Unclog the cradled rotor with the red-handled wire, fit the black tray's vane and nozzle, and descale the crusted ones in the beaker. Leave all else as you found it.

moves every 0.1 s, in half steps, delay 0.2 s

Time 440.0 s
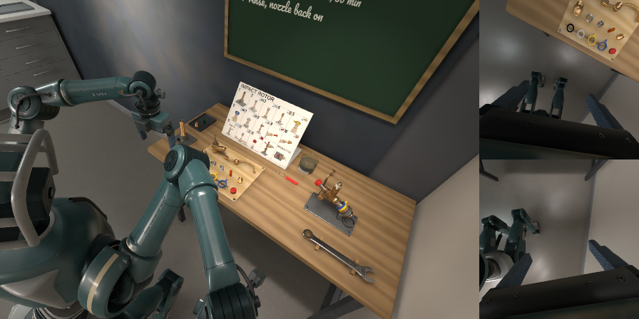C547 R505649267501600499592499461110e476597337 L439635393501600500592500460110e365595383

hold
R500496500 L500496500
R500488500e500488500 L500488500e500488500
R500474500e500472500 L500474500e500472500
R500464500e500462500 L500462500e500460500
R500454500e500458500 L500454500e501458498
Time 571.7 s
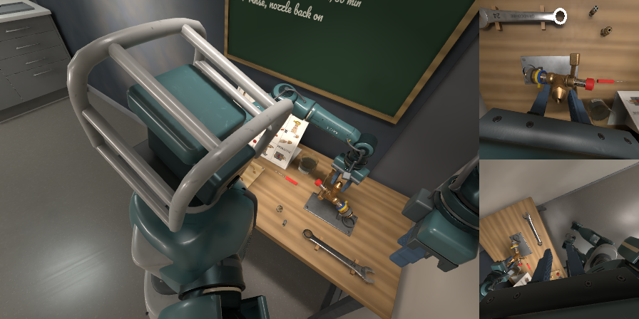C547 R573588288500600500430500428028e546561223 L607669383500600500421500562035e542599418

L500500500500398500500
L500500500500412500500
L500500500500432500465
L500500500500462500500
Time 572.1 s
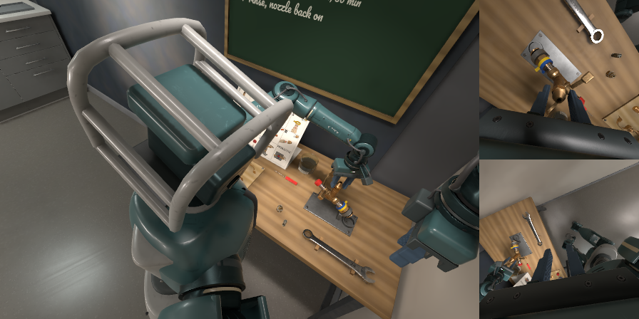C547 R573588288500600500430500428028e546561223 L607669383500600500400500499035e542598417

hold
hold
hold
L500500500502500501500
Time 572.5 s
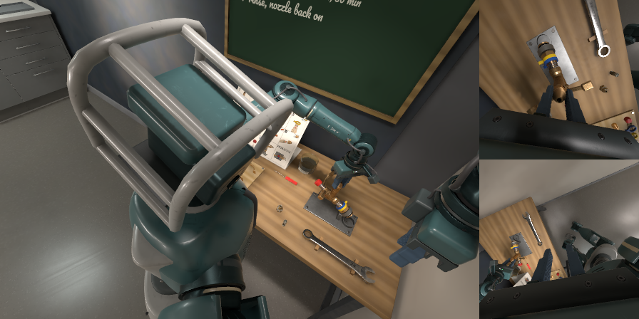C547 R573588288500600500430500428028e546561223 L607669383500600500403500476023e542597417

hold
L500500500500500500500
hold
L500500500500504500500
L500500500500522500500
L500500500500546500500
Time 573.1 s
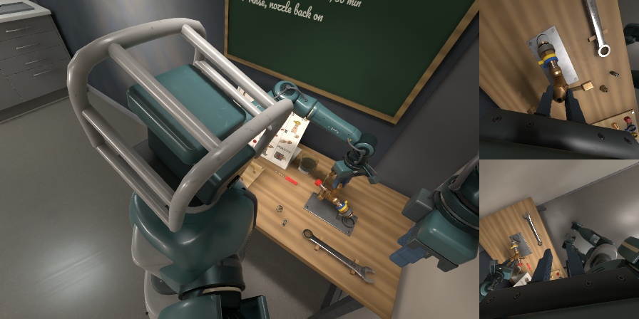C547 R573588288500600500430500428028e546561223 L607669383500600500403500476023e542597417

L500500500500574500500
L500500500498596499500
L500500500498606499500
L498500499500608500500e500500500
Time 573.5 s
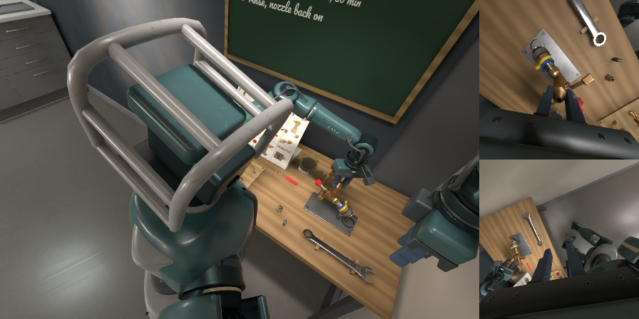C547 R573588288500600500430500428028e546561223 L607669383500600500402500518023e542599418

L498500499500606500500
L498500499500606500500
L498500499499608502500
L498500499497608501500
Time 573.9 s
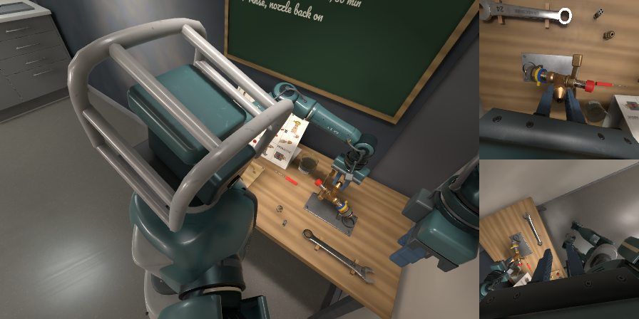C547 R573588288500600500430500428028e546561223 L607669383500600500444500583023e542600418

L498500499498608499500
L497500501500608500500
L497500501498608499500
L497500501497608501500e499502502
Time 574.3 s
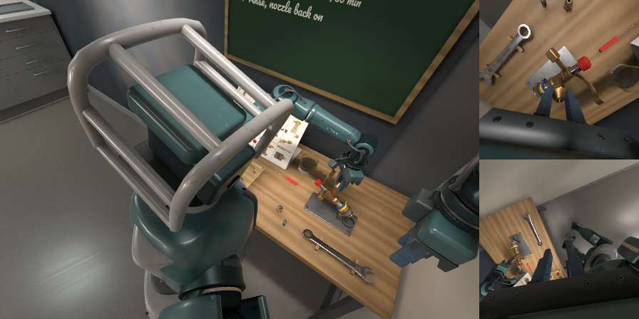C547 R573588288500600500430500428028e546561223 L607669383500600500521500598023e542602418

L499500502499608502500
L499500502500608500500
L499500502500606500500
L499500502499606502500
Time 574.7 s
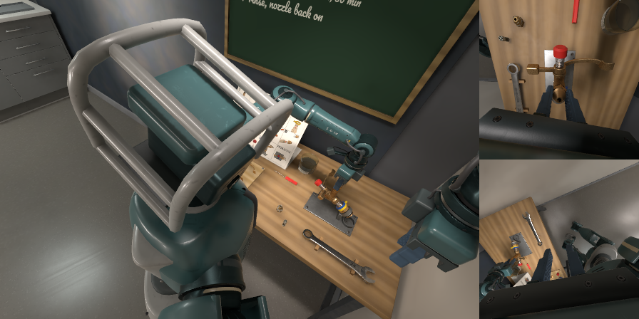C547 R573588288500600500430500428028e546561223 L607669383500600500586500552023e542603419

L499500502499608502500
L499500502499608502500
L499500502499608502500e500502500
L499500502499608502500
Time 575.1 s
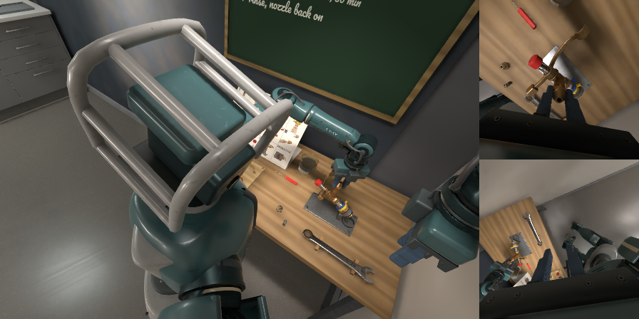C547 R573588288500600500430500428028e546561223 L607669383500600500597500474023e542605419

L500500500499608502500
L500500500499606502500
L500500500498606499500
L500500500498604499500e499500502
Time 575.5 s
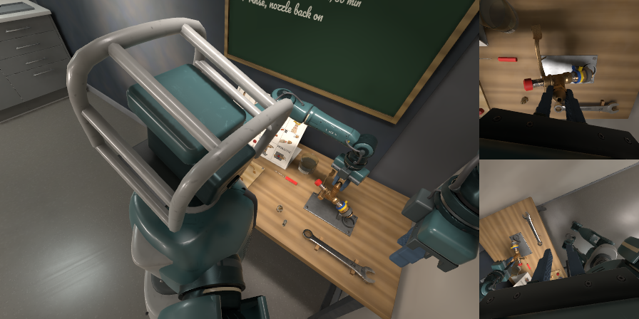C547 R573588288500600500430500428028e546560223 L607669383500600500548500412023e542606419

L500500500499586502500
L500500500500562500512
L500500500500534500500
hold
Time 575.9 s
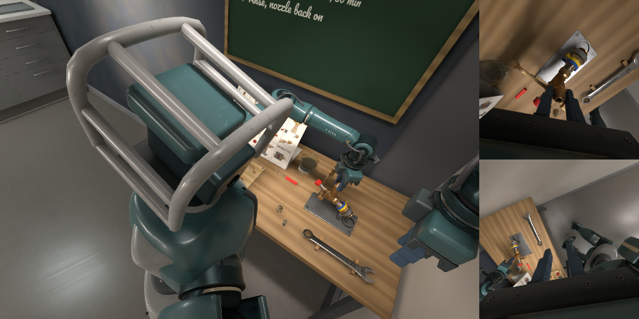C547 R573588288500600500430500428028e546560223 L607669383500600500482500402023e542606419

hold
hold
hold
L500500500500496500500
L500500500500474500500
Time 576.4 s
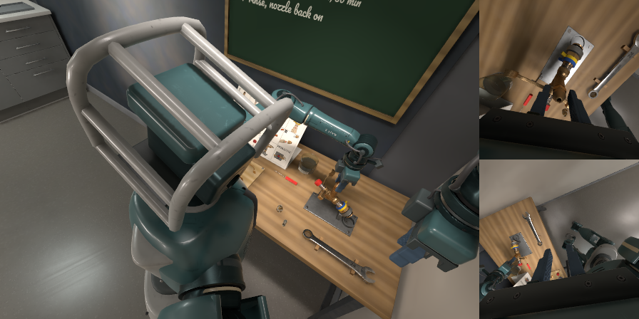C547 R573588288500600500430500428028e546560223 L607669383500600500473500404035e542606419

L500500500500446500500
L500500500500420500500
L500500500500404500500
L500500500500396500500e501490498
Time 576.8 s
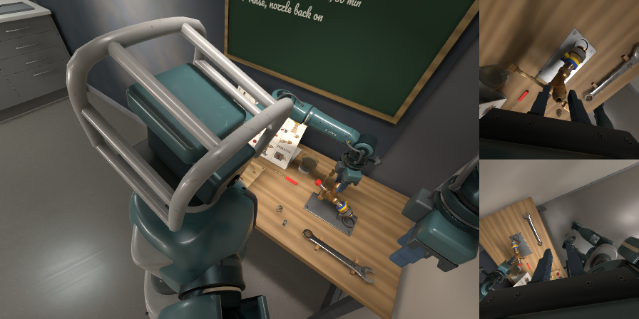C547 R573588288500600500430500428028e546560223 L607669383500600500493500400035e542606419

L500500500500394500500
L500498500500394500500
L500500500502394501500
L500500500502396501500
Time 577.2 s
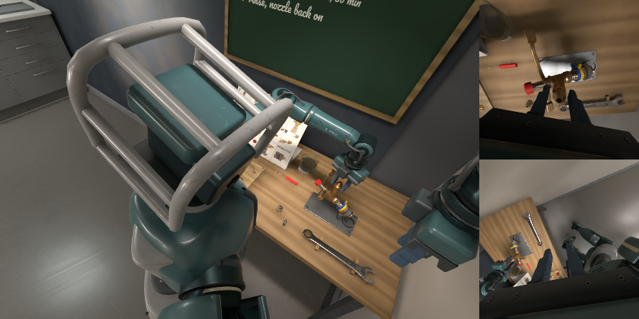C547 R573588288500600500430500428028e546560223 L607669383500600500563500422035e542605419

L500500500500396500500
L500500500500394500500
L500500500500394500500e501492498
L500500500502394501500
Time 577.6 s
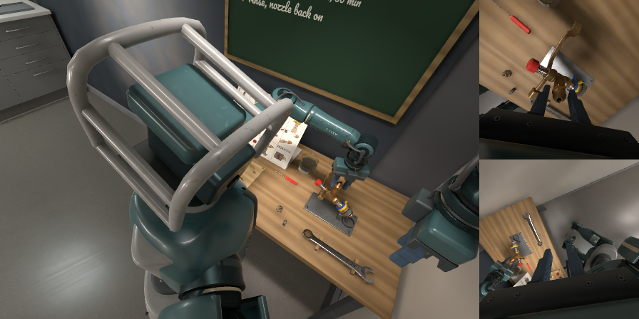C547 R573588288500600500430500428028e546560223 L607669383500600500600500500035e542605419

L500500500502394501500
L500500500500394500500
L500500500501394498500
L499500502502394501500e502490496
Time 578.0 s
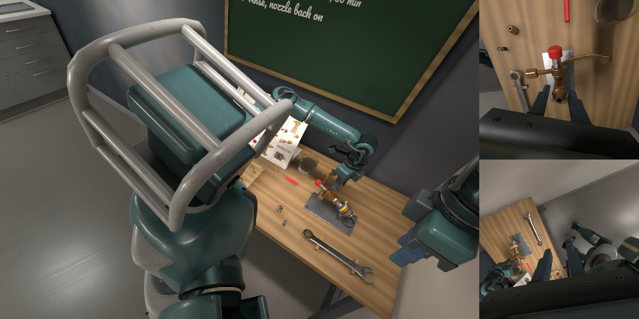C547 R573588288500600500430500428028e546561223 L607669383499600500577500564035e542603418

L500500500502394501500
L500500500500394500500
L500500500500396500500
L500500500502396501500
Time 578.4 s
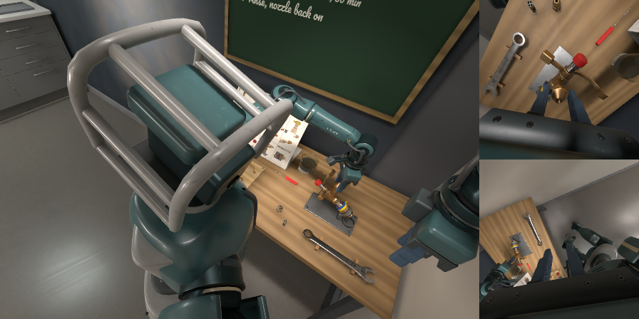C547 R573588288500600500430500428028e546561223 L607669383500600500498500600035e542602418

L500500500502394501500e503488495
L500500500500394500500
L500500500500394500500
L500500500502394501500
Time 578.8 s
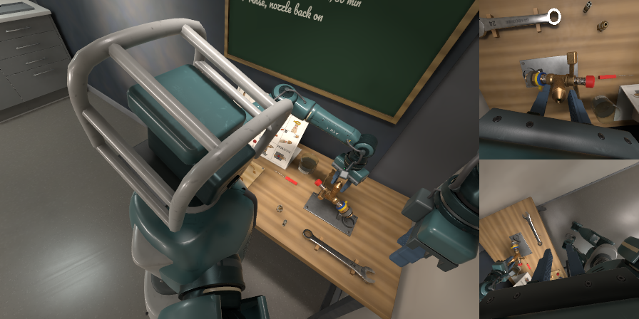C547 R573588288500600500430500428028e546560223 L607669383500600500428500569035e542600418

L500500500502398501500
L500500500500412500500
L500500500500432500465
L500500500502462501500
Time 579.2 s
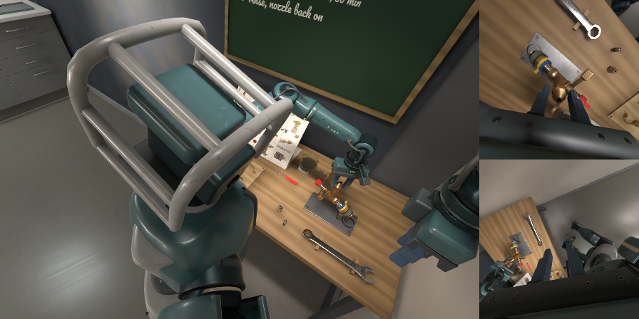C547 R573588288500600500430500428028e546560223 L607669383500600500400500500035e542598417

hold
L500500500500498500500
hold
hold
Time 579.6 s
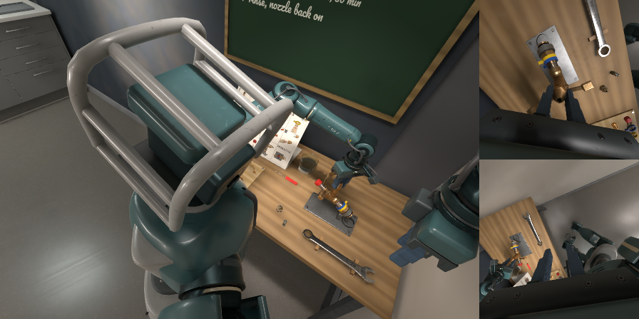C547 R573588288500600500430500428028e546560223 L607669383500600500403500475023e542598417

L500500500500524500500
L500500500500550500500e501498498
L500500500498576499500
L500500500498596499500
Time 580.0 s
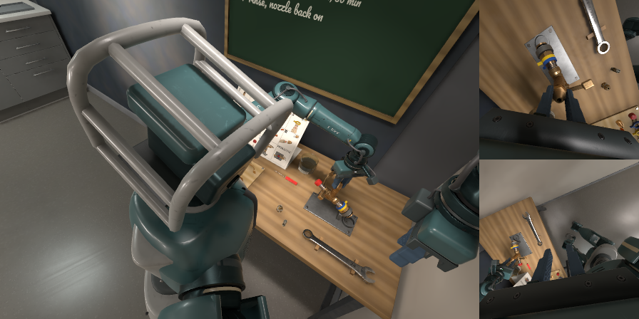C547 R573588288500600500430500428028e546560223 L607669383500600500401500487023e542598417

L500500500498604499500
L498500499498606499500
L498500499498608499500
L498500499499608502500
